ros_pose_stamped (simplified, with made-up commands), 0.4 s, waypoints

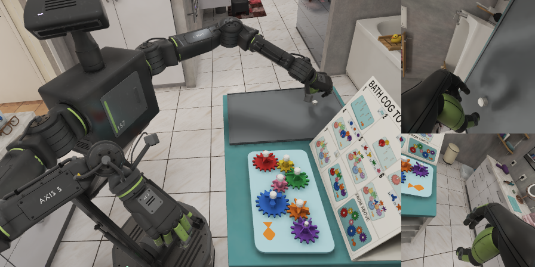R 411 -266 182, -1 0 -100, 99 -13 -1, 45, tips 15 17 124, 24 76 125, 7 77 125, -10 40 66, -22 39 59. L 567 546 52, -23 45 -86, -89 -45 1, 26, tips 15 -18 124, 15 -75 126, 6 -44 74, -10 -40 66, -21 -39 59. Base. Camera 685 -500 738, -43 64 -64, 88 46 -12
right_pose: {position: {x: 0.4111, y: -0.2663, z: 0.1822}, orientation: {x: -0.751, y: -0.661, z: 0.003, w: 0.002}}
right_gripper: {position: 0.0450}
right_thumb: {thumb_x: 0.0146, thumb_y: 0.0165, thumb_z: 0.1245}
right_index: {index_x: 0.0237, index_y: 0.0763, index_z: 0.1250}
right_middle: {middle_x: 0.0066, middle_y: 0.0766, middle_z: 0.1254}
right_ring: {ring_x: -0.0099, ring_y: 0.0400, ring_z: 0.0660}
right_little: {little_x: -0.0217, little_y: 0.0390, little_z: 0.0595}
left_pose: {position: {x: 0.5668, y: 0.5463, z: 0.0516}, orientation: {x: -0.822, y: 0.506, z: 0.225, w: 0.134}}
left_gripper: {position: 0.0261}
left_thumb: {thumb_x: 0.0151, thumb_y: -0.0183, thumb_z: 0.1238}
left_index: {index_x: 0.0149, index_y: -0.0751, index_z: 0.1256}
left_middle: {middle_x: 0.0061, middle_y: -0.0437, middle_z: 0.0739}
left_ring: {ring_x: -0.0095, ring_y: -0.0400, ring_z: 0.0659}
left_little: {little_x: -0.0214, little_y: -0.0390, little_z: 0.0593}
base: {forward: 0.0000, left: 0.0000, turn_left: 0.000}

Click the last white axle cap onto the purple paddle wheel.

right_pose: {position: {x: 0.4111, y: -0.2660, z: 0.1823}, orientation: {x: -0.751, y: -0.661, z: 0.003, w: 0.001}}
right_gripper: {position: 0.0453}
right_thumb: {thumb_x: 0.0147, thumb_y: 0.0160, thumb_z: 0.1239}
right_index: {index_x: 0.0237, index_y: 0.0767, index_z: 0.1254}
right_middle: {middle_x: 0.0066, middle_y: 0.0774, middle_z: 0.1254}
right_ring: {ring_x: -0.0100, ring_y: 0.0400, ring_z: 0.0659}
right_little: {little_x: -0.0215, little_y: 0.0389, little_z: 0.0594}
left_pose: {position: {x: 0.5655, y: 0.5490, z: 0.0525}, orientation: {x: -0.851, y: 0.526, z: 0.017, w: 0.002}}
left_gripper: {position: 0.0260}
left_thumb: {thumb_x: 0.0152, thumb_y: -0.0184, thumb_z: 0.1239}
left_index: {index_x: 0.0150, index_y: -0.0742, index_z: 0.1256}
left_middle: {middle_x: 0.0061, middle_y: -0.0438, middle_z: 0.0741}
left_ring: {ring_x: -0.0096, ring_y: -0.0401, ring_z: 0.0653}
left_little: {little_x: -0.0215, little_y: -0.0390, little_z: 0.0594}
base: {forward: 0.0000, left: 0.0001, turn_left: 0.000}
